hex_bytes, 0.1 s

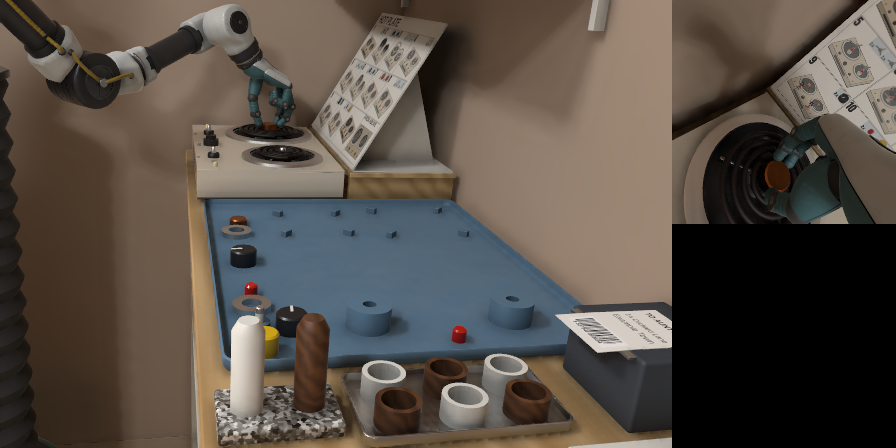R -127 274 1490, 0 100 -1, 85 0 53, 30, tips 15 24 124, 24 69 126, 6 70 126, -10 41 60, -22 40 54. Base. Camera 369, 2 32 95, 100 -6 0

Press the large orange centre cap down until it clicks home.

800800800800800800A858007F17FF8018287FF800827800800800800800800800800800800
